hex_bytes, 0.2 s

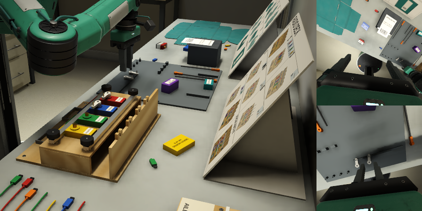R -90 379 1083, 0 100 -1, -40 0 -91, 27. L 35 112 1409, 0 100 0, 0 0 -100, 110. Base. Camera 431, 1 43 90, 100 -3 0

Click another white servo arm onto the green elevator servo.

8058018638097F27FFC17800800800800800800000800800800
